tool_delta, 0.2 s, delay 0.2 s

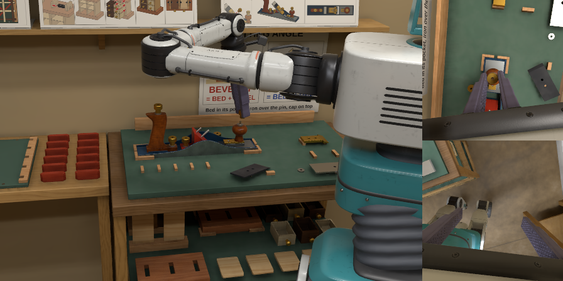R 682 380 1104, 0 100 0, 96 0 -27, 128. L 113 544 1381, 19 98 9, 45 0 -90, 23. Base. Camera 682, 2 42 91, 100 -4 0

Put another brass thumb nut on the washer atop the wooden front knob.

R500500500 L495500501500500500477 B500500500
